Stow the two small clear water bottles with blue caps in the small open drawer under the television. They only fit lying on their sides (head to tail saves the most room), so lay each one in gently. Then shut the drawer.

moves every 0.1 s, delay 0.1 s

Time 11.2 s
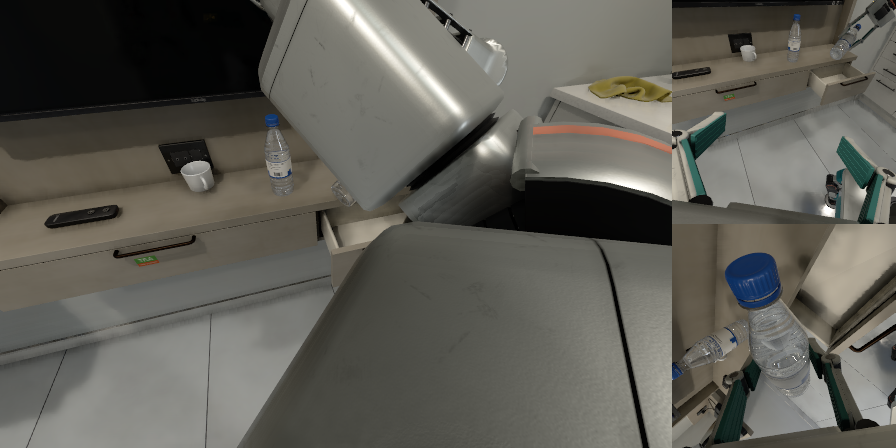C544 R518587386444581518567557452062e484498346 L418567252517547586596513474144e393584127

R508529500483516504500e508527523
R509529499483516504500e509529523
R508529500483516504500e510529522
R508529499483515504500e511528521
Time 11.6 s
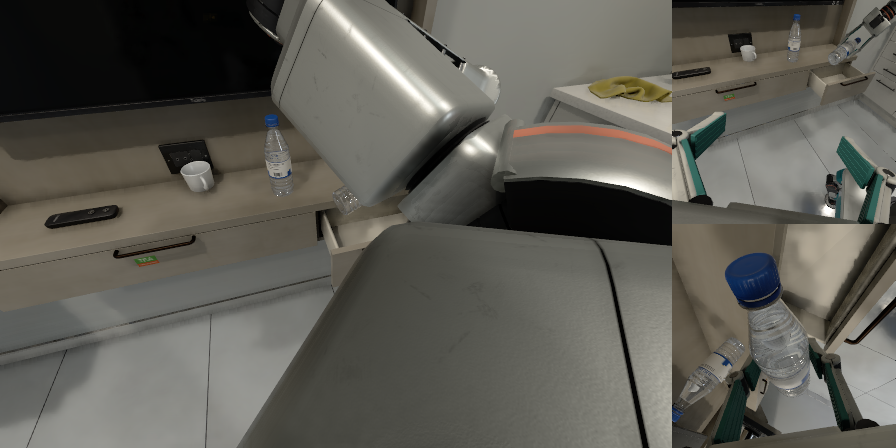C544 R521598386442581512553548430062e487507354 L418567252517547586596513474144e393584127

R508529499483515504500e512528520
R508528499483515504500e514527519
R507526500485514503500e512525516
R506521500487512503500
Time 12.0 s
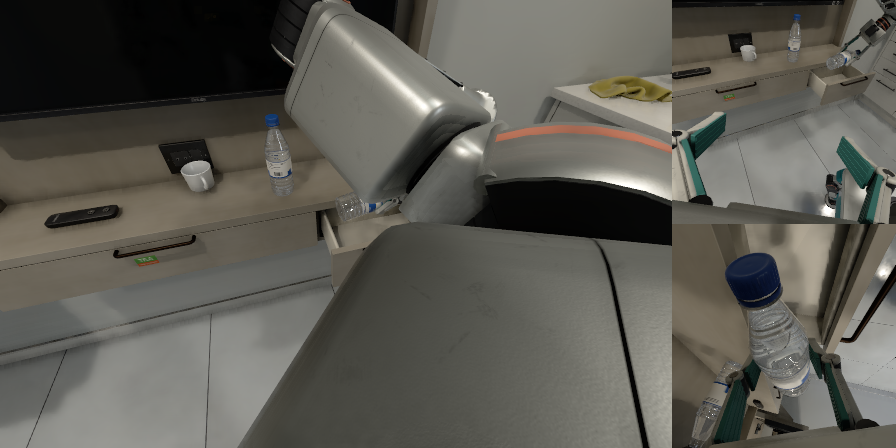C544 R523608385440580505537534414062e491517361 L418567251517547586596513474144e393584127

R504513499492508502500
hold
hold
hold
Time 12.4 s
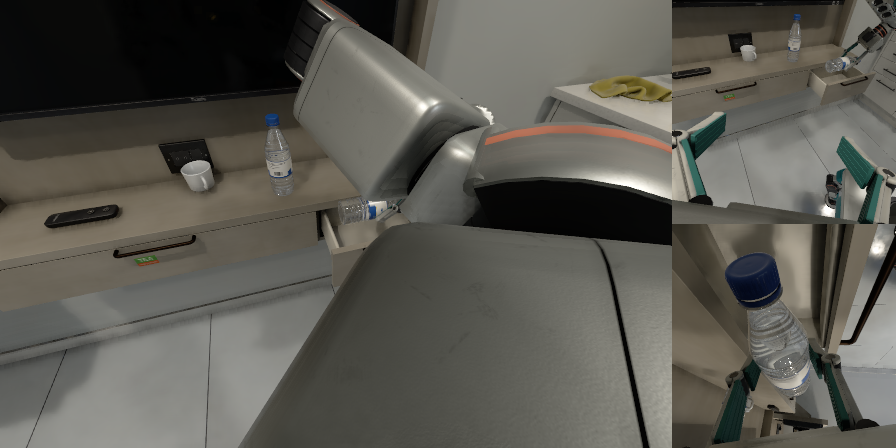C544 R525614385438579503527524407062e493523364 L418567251517547586596513474144e393584127

hold
R499512504
R498526507
R498539510
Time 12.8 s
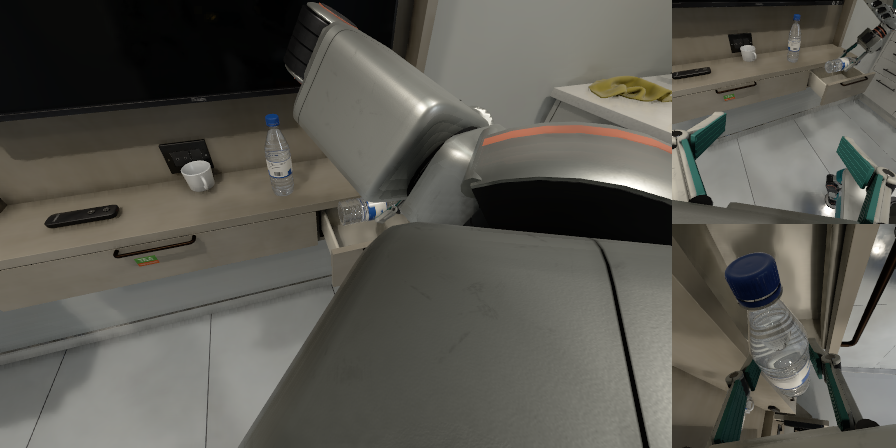C544 R525616386438579503527524407062e493524365 L418567252517547586596513474144e393584127

R497543511
R498544511
R497544510e503539503
R498544510e503538502
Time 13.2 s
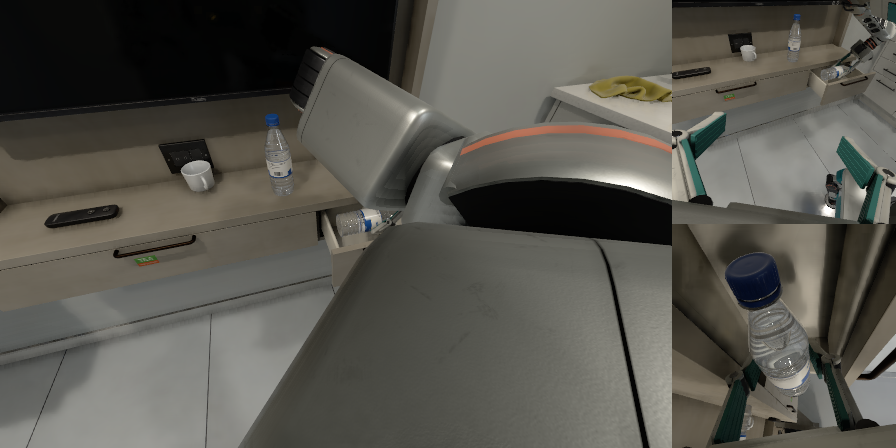C544 R524629389438578503527524407062e494537367 L418567251517547586596513474144e393584127

R498541510e504536500
R498532509e503530500
R498523507e502521499
R500513503e501512499
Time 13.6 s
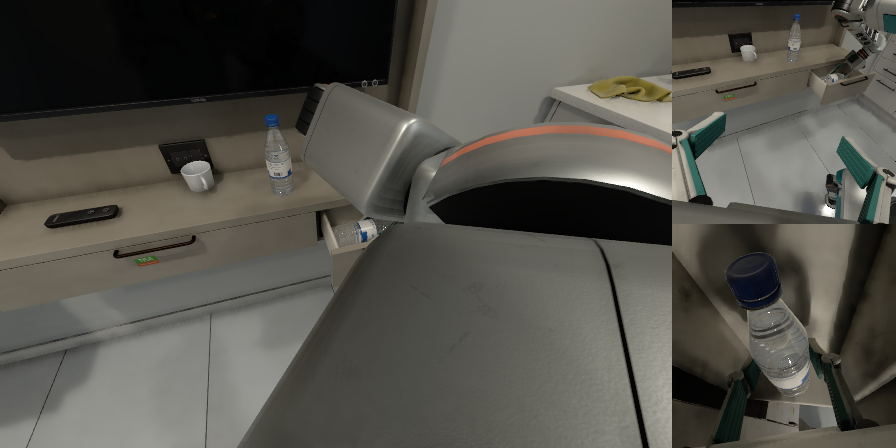C544 R523645393438578503527524407062e495550367 L418567252517547586596513474144e393584127

R499508501500500500512e501507500
hold
hold
hold
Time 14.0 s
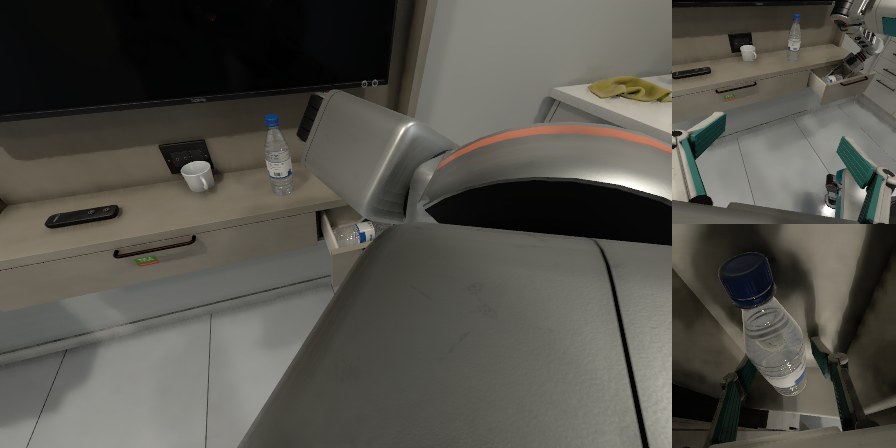C544 R522647394438578503527524407074e495553367 L418567252517547586596513474144e393584127

hold
hold
hold
R500498500501500500497
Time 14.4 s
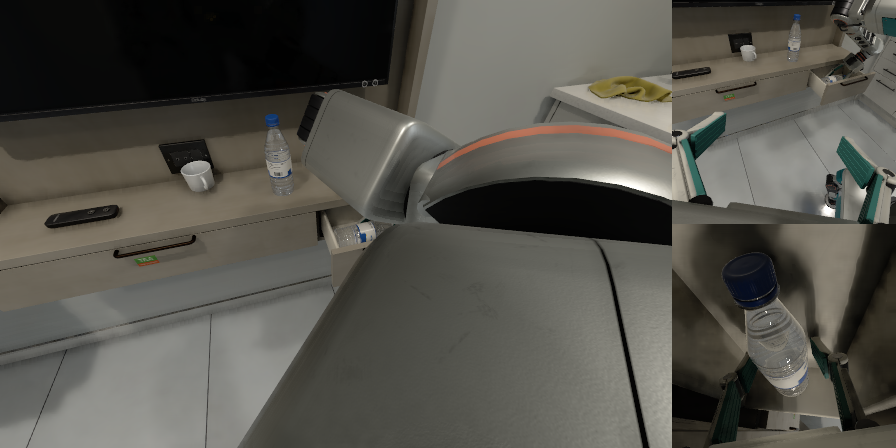C544 R523647394438578503527524407074e495553367 L418567252517547586596513474144e393584127

R501489498505501502500
R502479495511501503493
R502474495515501504500
R501475498518500505493
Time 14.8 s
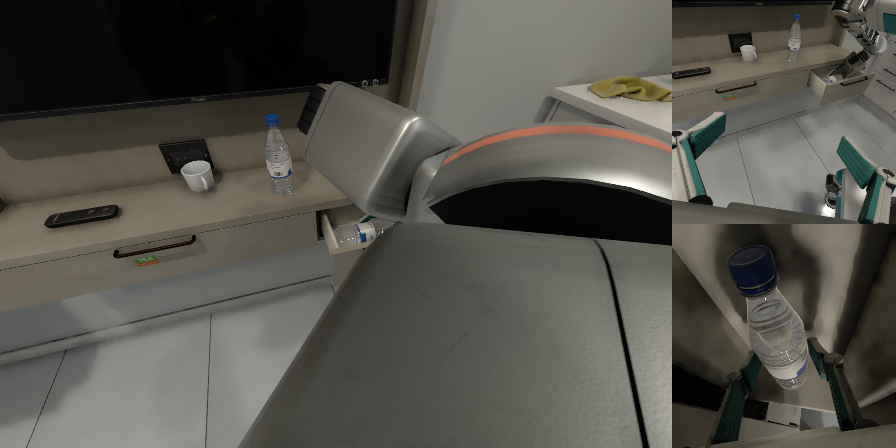C544 R523643393437577509525532409067e495550368 L418567252517547586596513474144e393584127

R499483504519499506500
R497491510520499506488
R496497514520500506500
R495499516520500506480
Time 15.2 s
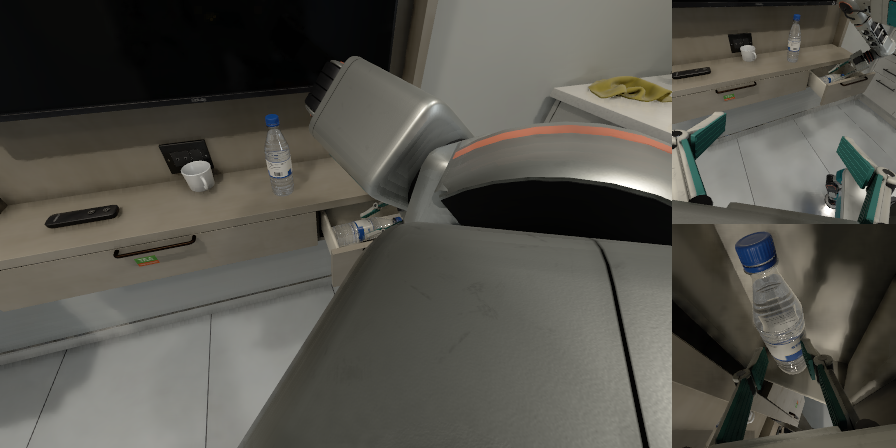C544 R522638394432569526523553418048e499542370 L418567252517547586596513474144e393584127

R496498514517500505500
R497496512514500504500
R498496508
R499497504504500501500
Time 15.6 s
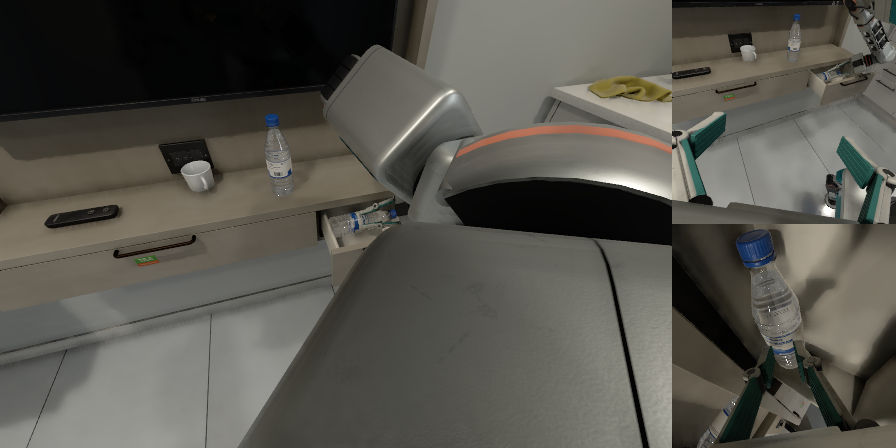C544 R521637399428559538519569430029e506541373 L418567252517547586596513474144e393584127

R500499501
hold
hold
R503487488
R506473476500500501500
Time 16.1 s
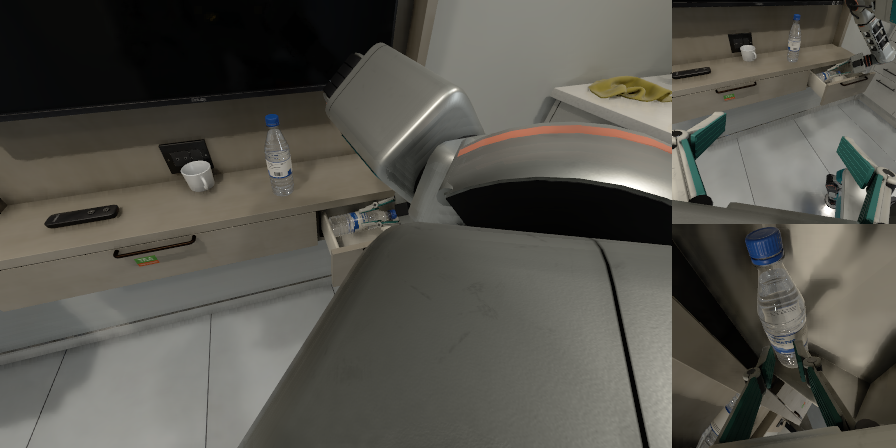C544 R521637399428557539519571432029e507541373 L418567252517547586596513474144e393584127

R508459466
R506454463499500503511
R497457473495502508500
R487462485491504514520
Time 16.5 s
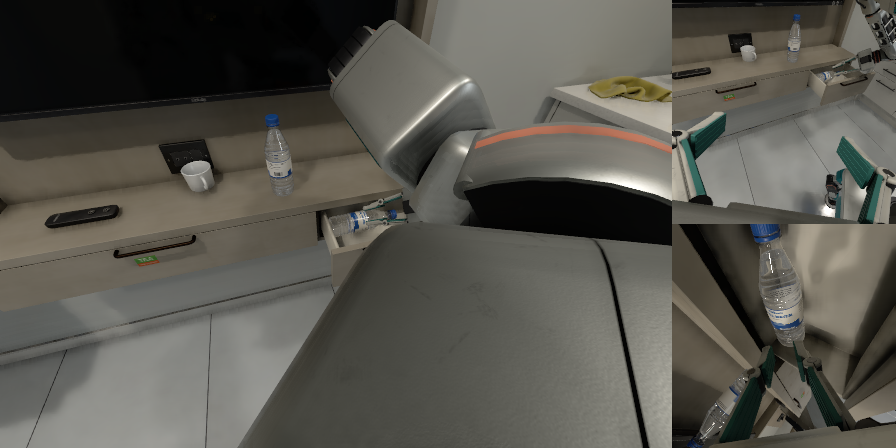C544 R523625390428557540518571432029e510530373 L418567252517547586596513474144e393584127

R479469497489505518500
R475473503488505519509
R474476506488506520500
R473476507488506520509e508484498
